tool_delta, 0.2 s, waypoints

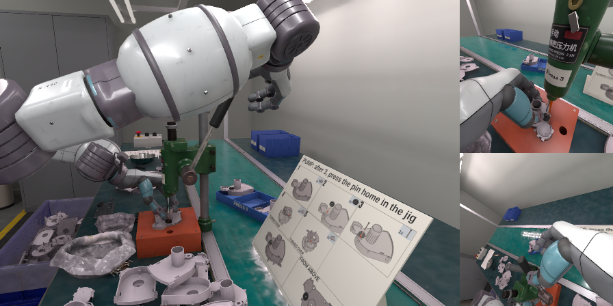R 30 29 713, -64 42 64, 77 35 54, 56, tips 22 20 153, 30 96 155, 6 97 155. L -190 385 846, 52 82 -24, -44 2 -90, 20, tips 22 -38 153, 34 -77 154, 9 -79 154. Base. Camera 1231, 0 23 97, 100 -1 0

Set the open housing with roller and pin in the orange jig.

R500500500500500500501t500500500i500500500m500499500 L500499500500500500486t499500500i500501500m499500499 B500500500
